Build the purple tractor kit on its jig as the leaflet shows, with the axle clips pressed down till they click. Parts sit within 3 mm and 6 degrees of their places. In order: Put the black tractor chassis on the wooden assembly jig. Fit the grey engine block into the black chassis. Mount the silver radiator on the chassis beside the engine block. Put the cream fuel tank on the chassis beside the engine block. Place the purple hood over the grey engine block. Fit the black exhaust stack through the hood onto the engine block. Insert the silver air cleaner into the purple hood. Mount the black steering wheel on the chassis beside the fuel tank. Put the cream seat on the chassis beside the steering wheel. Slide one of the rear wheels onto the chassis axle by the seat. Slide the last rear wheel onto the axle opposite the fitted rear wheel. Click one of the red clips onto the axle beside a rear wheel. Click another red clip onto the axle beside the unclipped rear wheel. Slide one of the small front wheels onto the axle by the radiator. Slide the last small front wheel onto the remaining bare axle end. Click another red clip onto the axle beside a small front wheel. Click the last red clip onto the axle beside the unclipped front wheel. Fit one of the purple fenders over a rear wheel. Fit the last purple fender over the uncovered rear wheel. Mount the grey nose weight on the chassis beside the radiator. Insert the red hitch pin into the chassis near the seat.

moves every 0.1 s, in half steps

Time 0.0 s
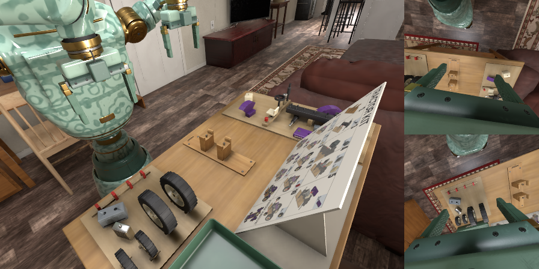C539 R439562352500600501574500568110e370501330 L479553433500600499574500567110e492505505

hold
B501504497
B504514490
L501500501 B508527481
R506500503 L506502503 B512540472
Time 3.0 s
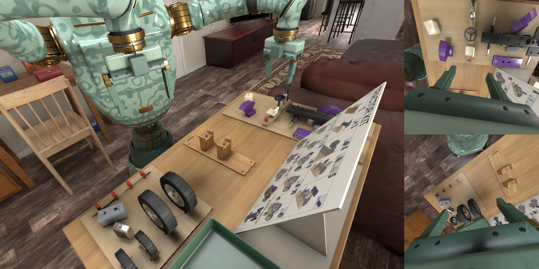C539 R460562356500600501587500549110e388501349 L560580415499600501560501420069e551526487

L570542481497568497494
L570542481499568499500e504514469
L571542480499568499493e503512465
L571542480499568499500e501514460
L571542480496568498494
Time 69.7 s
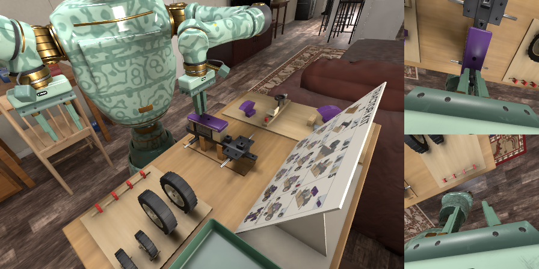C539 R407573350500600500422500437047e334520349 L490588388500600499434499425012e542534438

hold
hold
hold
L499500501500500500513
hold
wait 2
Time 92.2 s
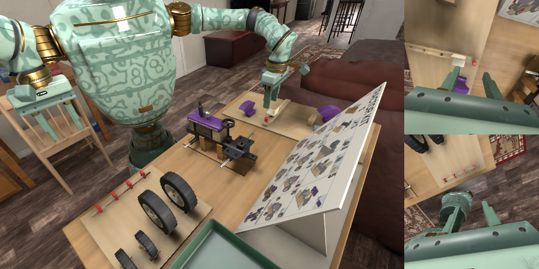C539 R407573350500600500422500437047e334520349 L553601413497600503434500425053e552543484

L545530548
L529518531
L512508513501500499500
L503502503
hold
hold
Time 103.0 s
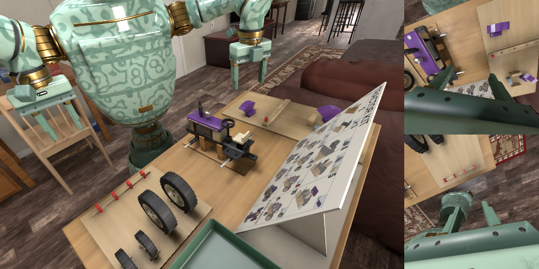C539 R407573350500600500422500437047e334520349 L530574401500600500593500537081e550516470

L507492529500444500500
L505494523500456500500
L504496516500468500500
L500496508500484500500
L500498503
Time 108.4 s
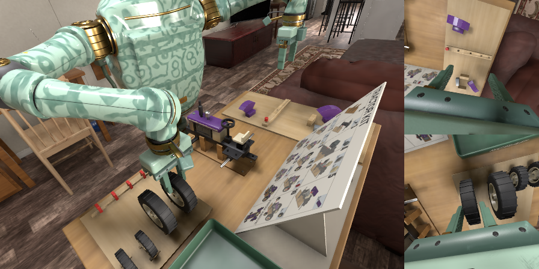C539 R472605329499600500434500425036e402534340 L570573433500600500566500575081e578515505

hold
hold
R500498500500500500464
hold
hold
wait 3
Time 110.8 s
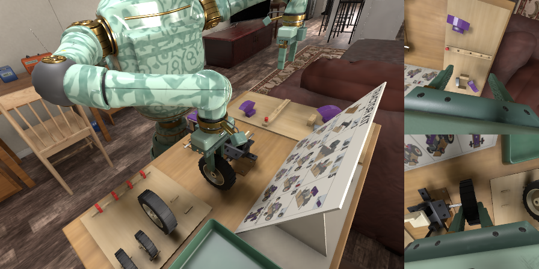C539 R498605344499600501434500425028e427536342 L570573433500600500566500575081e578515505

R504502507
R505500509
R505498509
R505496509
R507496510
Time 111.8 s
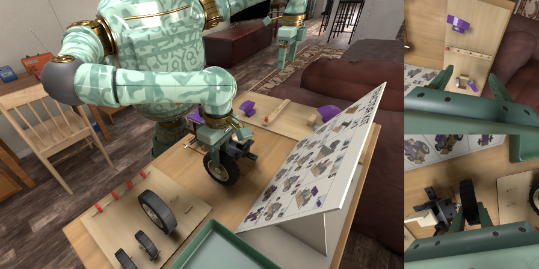C539 R501605348499600500434499425028e430536343 L570573433500600500566500575081e578515505

R505498509
R507498510
R507498510
R505500509
R505500509
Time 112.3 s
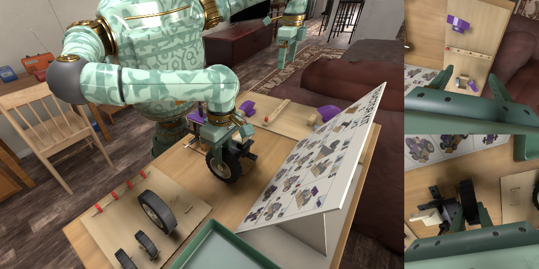C539 R503605350499600500434499425028e432537344 L570573433500600500566500575081e578515505

R507500510
R507500510
R507500510
R507500510
R507500510
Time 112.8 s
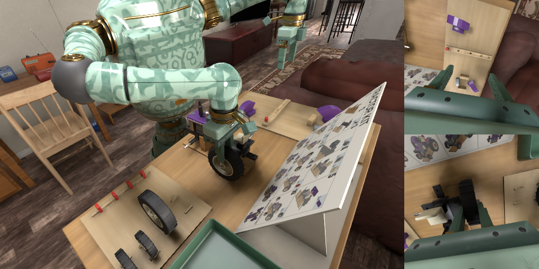C539 R505605352499600500434499425028e434537345 L570573433500600500566500575081e578515505

R505500509
hold
R500498500
hold
hold
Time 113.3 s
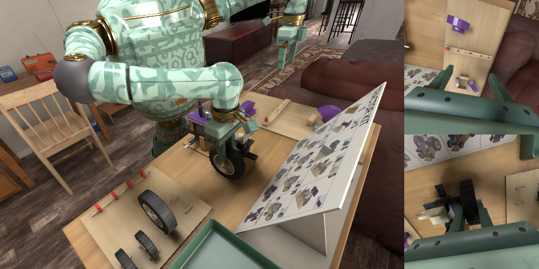C539 R506605353499600500434500425028e435537345 L570573433500600500566500575081e578515505

R497498500
hold
hold
R499500501500500500511
hold
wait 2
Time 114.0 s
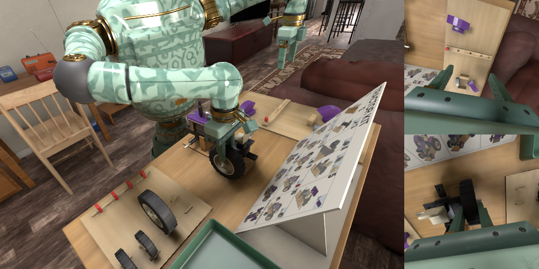C539 R506605353499600500434500424039e435537345 L570573433500600500566500575081e578515505

hold
hold
R500494500
R500476500
R497454500
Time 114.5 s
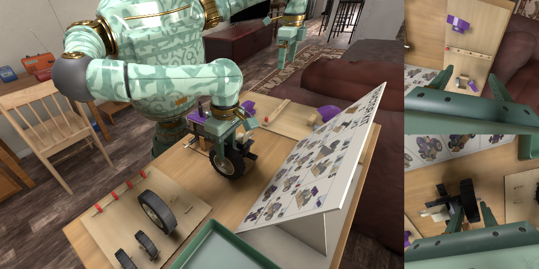C539 R506602353499600500434500424039e435536345 L570573433500600500566500575081e578515505

R490434495
R479426484
R457444466
R437472450501500501503
R426494441
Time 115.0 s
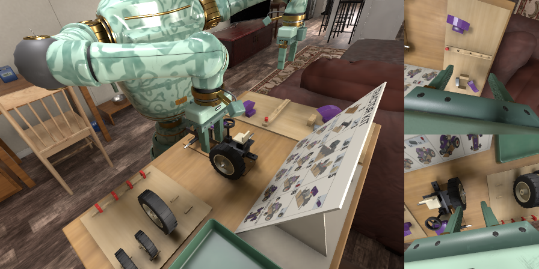C539 R497589346499600500434500424042e425527342 L570573433500600500566500575081e578515505

R424506439
R424510439
R424512439500502500500
R424512439
R427510439500500500504
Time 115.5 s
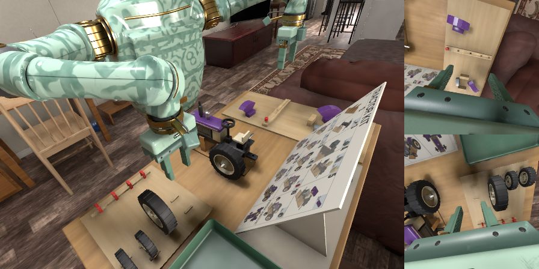C539 R474592327500600501434500425042e405528340 L570573433500600500566500575081e578515505

R430508442
R435508448
R451506459
R466504472
R482502487
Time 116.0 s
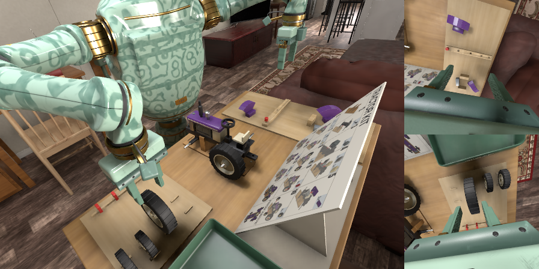C539 R460594316499600501434500425046e394529342 L570573433500600500566500575081e578515505

hold
hold
R501502501
R501516501
R501530501500502500500
R501540501
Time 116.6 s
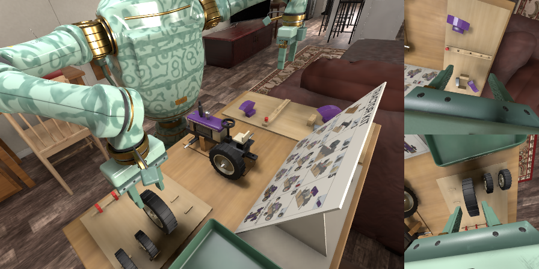C539 R460597316499600501434500425046e394531342 L570573433500600500566500575081e578515505

R500542500500500500490
R499532501
R500520503
hold
R500500500
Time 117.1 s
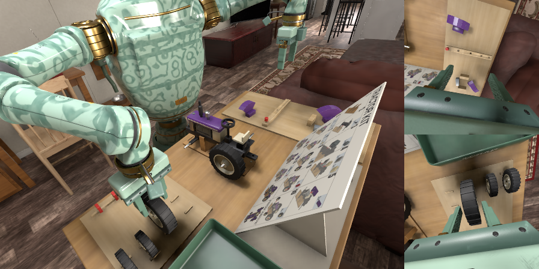C539 R460605316499600501434500425046e395534341 L570573433500600500566500575081e578515505

hold
R500500500500500500464
hold
hold
hold
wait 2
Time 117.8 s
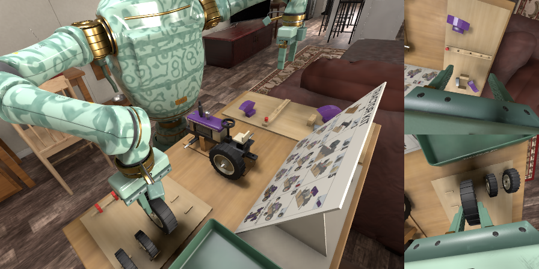C539 R460605316499600501434500425028e395534341 L570573433500600500566500575081e578515505

R503476506
R511452515
R531438534
R550434554
R559432563
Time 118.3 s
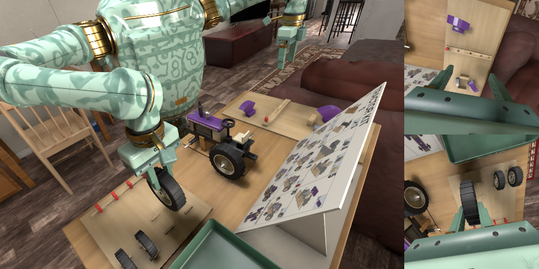C539 R467593323499600501434500425028e398529341 L570573433500600500566500575081e578515505

R561434566
R561434566
R561432566500498500500
R561436566
R563440567
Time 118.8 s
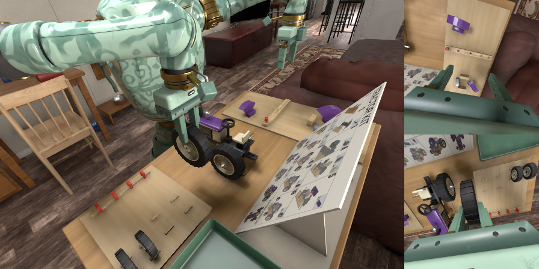C539 R484576340499600500434500425028e412520341 L570573433500600500566500575081e578515505

R567444569
R570448569
R572458572
R575466575
R577478574
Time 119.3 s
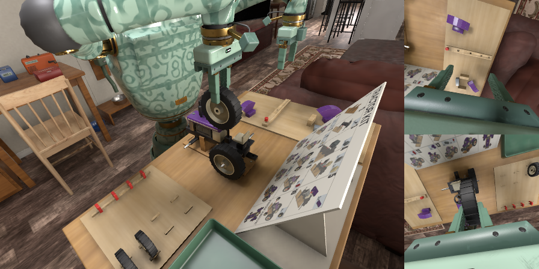C539 R506563361499600501434500425028e433513347 L570573433500600500566500575081e578515505

R578488572
R577500571
R574514568
R571532562500498500500
R566548556
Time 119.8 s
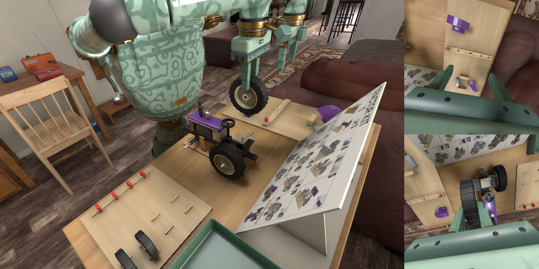C539 R527567380498600501435500424028e456514359 L570573433500600500566500575081e578515505

R555566547
R541578535500500497500
R526586522
R515588510
R507590504
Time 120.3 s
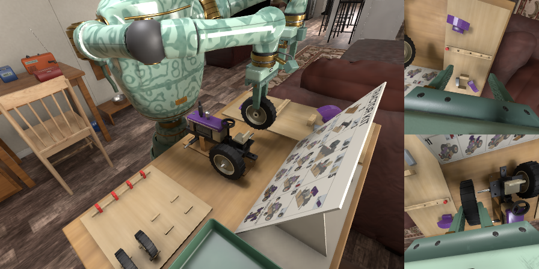C539 R536590388499600501435500424028e466527367 L570573433500600500566500575081e578515505

R503588500
R499572499
R497552497
R497528497
hold
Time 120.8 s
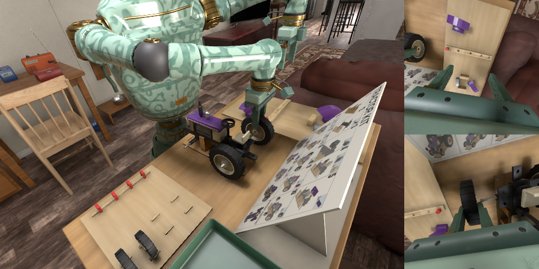C539 R536605387499600501435500424028e467538367 L570573433500600500566500575081e578515505

hold
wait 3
R496498498499500499500
R493500496
R492500491
R492498491
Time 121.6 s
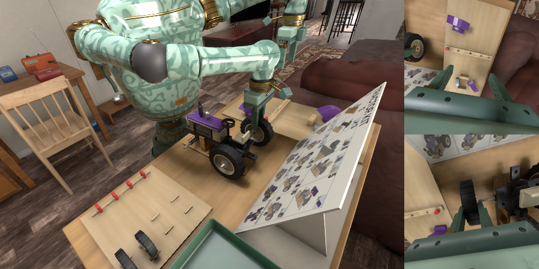C539 R535605386500600501435500424028e466538366 L570573433500600500566500575081e578515505

R492496494
R492496494
R492498491
R492498491
R492498491
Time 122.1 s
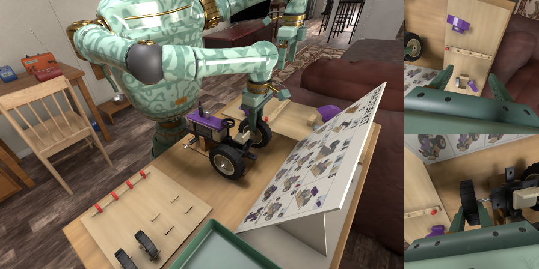C539 R533605384500600501435500424028e464538364 L570573433500600500566500575081e578515505

R493498493
R493498493
R492498491
R492498491
R493498493
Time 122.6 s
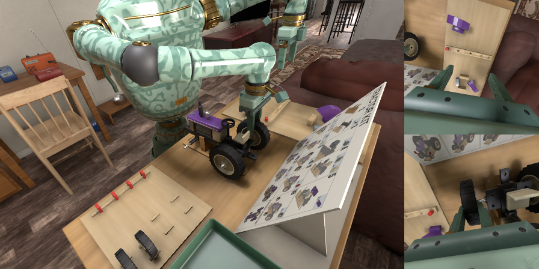C539 R531605382500600501435501424028e462538362 L570573433500600500566500575081e578515505

R493498493
R490498493
R490498493
R493498493
R493498493
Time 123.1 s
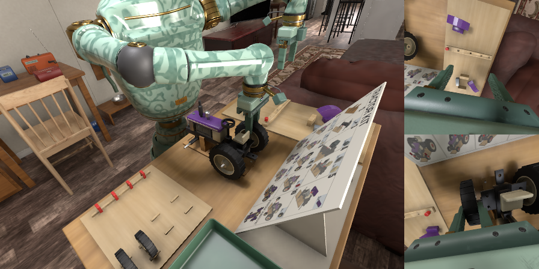C539 R529605380500600501435501424028e460537360 L570573433500600500566500575081e578515505

R490498493
R490498493
R493498493
R494498497
hold
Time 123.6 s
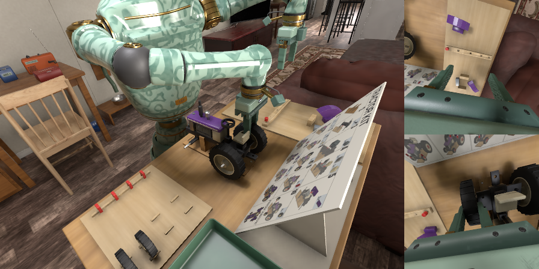C539 R528605378500600501435501424028e458537359 L570573433500600500566500575081e578515505

R497498500
hold
R497498500500500500511
hold
hold
hold
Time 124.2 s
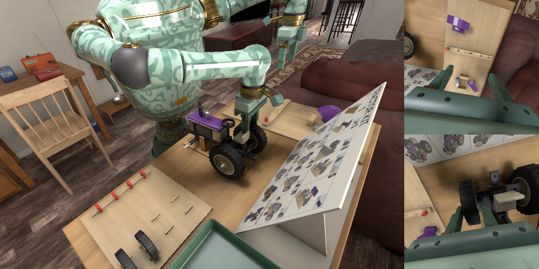C539 R527605378500600501435501424039e458537358 L570573433500600500566500575081e578515505

R500496500
R500478500
R499454501
R493428501500502500500
R487412498500508500500 L494500500
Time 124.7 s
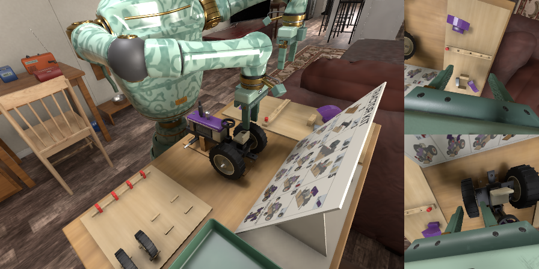C539 R527596378500600501435501424039e457531358 L570573433500600500566500575081e578515505

R469410493500520500500 L476502492
R449420490500532500500 L454504483
R428450482500548500500e441480462 L427508472
R413482477501558501500e425508455 L409512464
R408510474501562501500 L401512461
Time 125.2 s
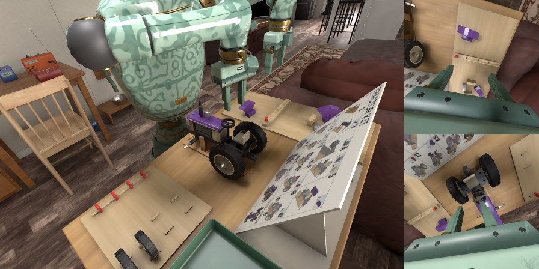C539 R512579374501600500412501452039e443524349 L555575427500600500566500575081e578512495

R410528474500560503500 L399512462
R410538477500558503500 L398512461
R409544478501558501500 L398512461499498501500
R407544477501554501500 L398512461
R409544475500550503500 L398514461
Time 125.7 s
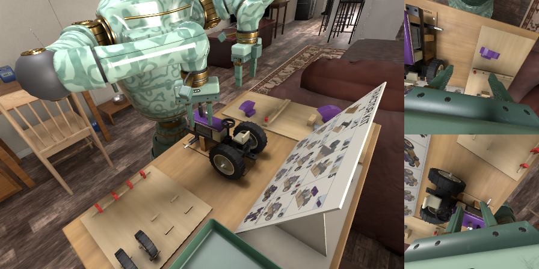C539 R488589367501600500400501505039e420533341 L528579417501600500565499576081e572506471

R409544475500548503500 L398514461
R409546478500544500500 L400514460
R409546478500540500500 L397514459
R410544477501536501500 L397516459
R410542477501534501500 L400518460
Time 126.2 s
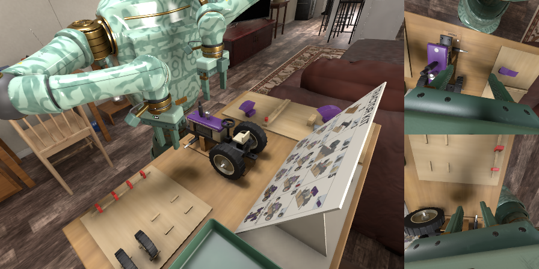C539 R465600362500600500409500541039e393541342 L503583407501600501565499576081e555503445

R410544480499530501500 L401524461e426514424
R413542480499526501500 L409532464e428526431
R420538482500524500500 L422540469497498500500e438532443
R438532484500518500500 L453546481e460536463
R458520490500512500500 L482542492e485528481
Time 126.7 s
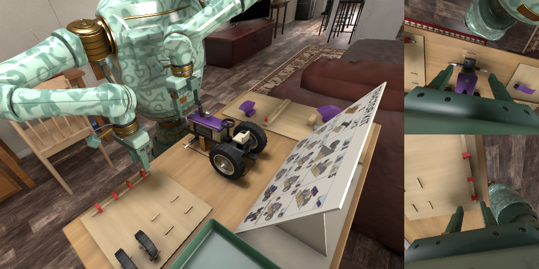C539 R441612355500600500423500564039e370542351 L478593398501600500565499576081e538510428

R479510498 L499526499e499520493
R494502500 L500508500e501506499
L500500500e501498501
Le500500500
hold
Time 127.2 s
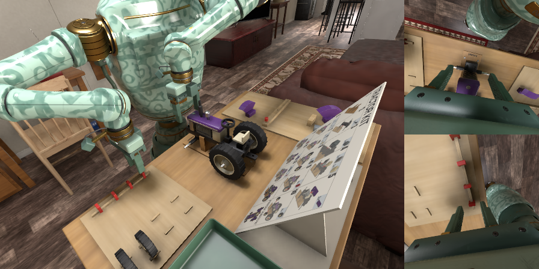C539 R438613355500600500425500566039e367542352 L478596398500600500565500576081e537512427

hold
R500514500501500501500 L501518501499502501500
R500530500501500501497 L501540501
R503538500 L501554501500502500500
R500538500500500500490 L500556500500502500477
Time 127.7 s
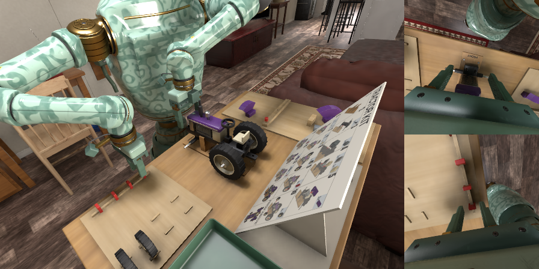C539 R438619355499600501425499566036e369544352 L479604398500600499566500575081e537517426

R499528501 L499542501
R499516501 L500526503500500500481
L500514503
L499508501
L500502500
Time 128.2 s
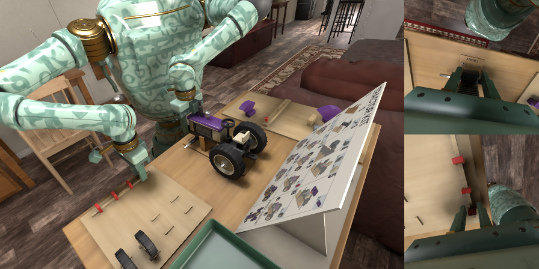C539 R438623355499600501425499566026e369546352 L478611398500600500566500575044e537523424

hold
R500500500500500500474 L500498500500500500460
L500498500500500500460
L500500500500500500490
L500500500500500500490
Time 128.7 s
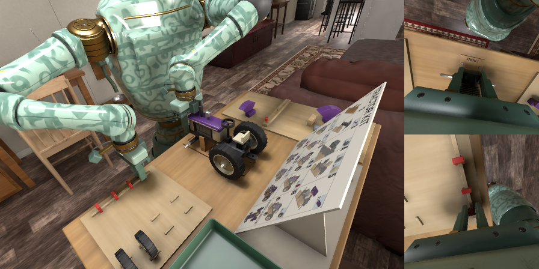C539 R438623355499600501425499566017e369546352 L478611398500600500566500575036e537523425

L500500500500500500490
hold
hold
hold
hold
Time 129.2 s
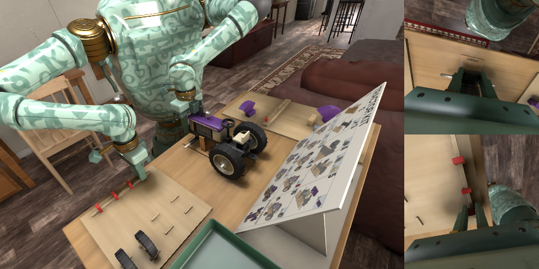C539 R438623355499600501425499566017e369546352 L478611398500600500566500575036e537523425

R503474500
R511452500
R545454496
R582468489
R604474485
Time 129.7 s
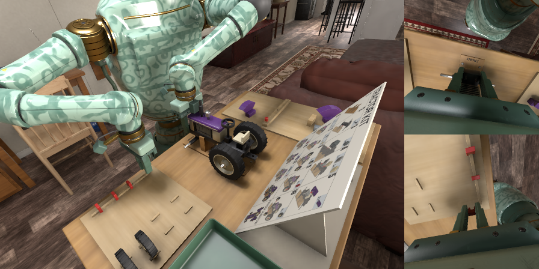C539 R448615354499600501425498566017e377545347 L478611398500600500566500575036e537523425

R607474485e605500466
R608474487
R609476486499498499500
R608476484
R607476485
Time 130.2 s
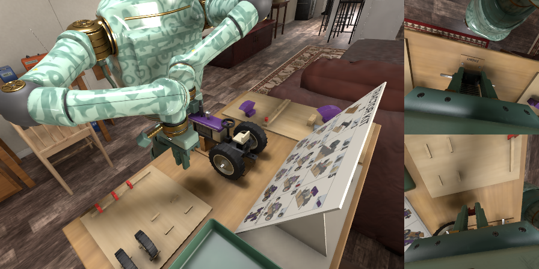C539 R477608349498600502424498565017e406545341 L478611398500600500566500575036e537523424

R604476488
R597480487497500497500
R573492490
R546506493
R520508495
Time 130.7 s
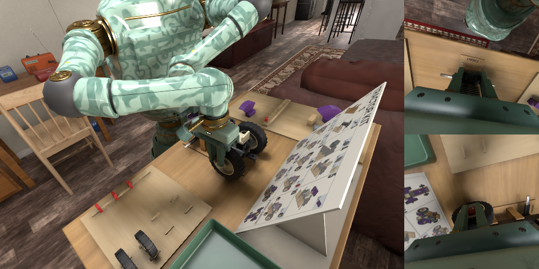C539 R500605346499600501424499565017e428544343 L478611398500600500566500575036e537523424

hold
R500500500
hold
hold
R503500506
R505500509
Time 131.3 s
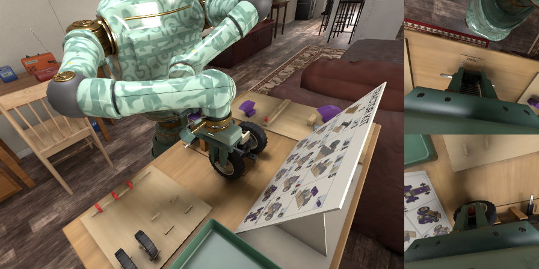C539 R501606347500600501424499565017e428544344 L478611398500600500566500575036e537523424

R505504509
R503508506
R500512503
R500514500
R500514500
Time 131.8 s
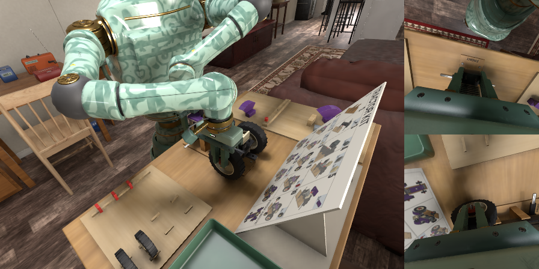C539 R501609348500600501424499565017e429546344 L478611398500600500566500575036e537523424

R500512500
R500510500
R500510500
R500512500
R500512500
